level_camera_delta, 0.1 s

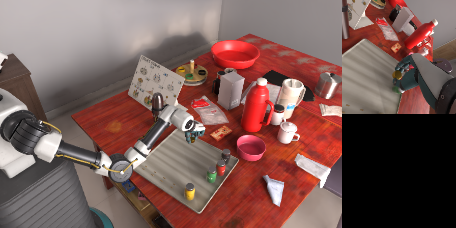R 98 899 898, 0 100 -1, 61 1 79, 23, tips 15 27 124, 24 65 125, 6 65 125, -10 42 56, -22 42 51. Base. Camera 1124, 0 64 77, 100 0 0

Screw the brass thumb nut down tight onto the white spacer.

R491479517500480500485t500510497i499495498m500495498r500500500l501499501 B500500500
